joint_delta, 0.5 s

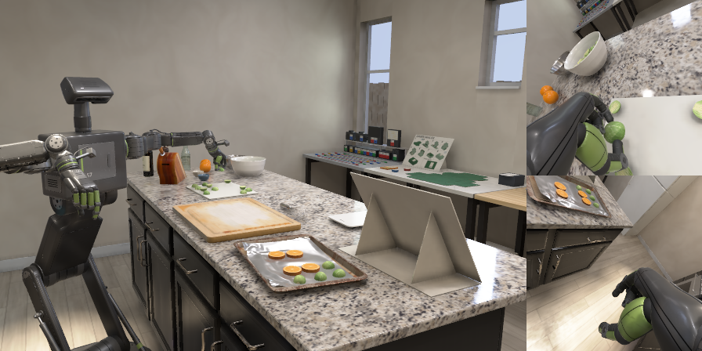R joints 102 75 -89 128 -109 76 -125, 426 -282 171, 0 -1 -100, 100 0 0, 30, tips 15 15 125, 15 78 125, 7 44 74, -9 41 66, -21 39 60. L joints 93 126 -91 72 60 -66 52, 21 843 96, 1 -1 -100, 18 -98 1, 18, tips 17 -23 107, 17 -68 108, 6 -43 66, -10 -41 59, -22 -41 54. Torso joints 454. Base. Camera 1612 -1094 534, -55 81 -18, 83 56 0

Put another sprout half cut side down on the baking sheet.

R501500500501501501501499t500500500i500500500m500500499r500500500l500500499 L501500499498500501499496t500498499i501504499m500500501r500500500l501500501 B614432501
